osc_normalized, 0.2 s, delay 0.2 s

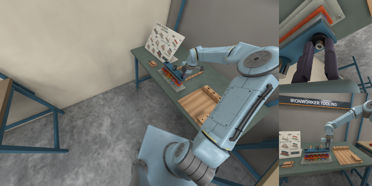R 616 64 150, -1 -1 -100, -89 -45 1, 20. Camera 5 210 700, 51 20 -84, 36 -93 0

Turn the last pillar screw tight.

[0.010, -0.007, 0.001, -0.003, -0.002, 0.370, 0.45]
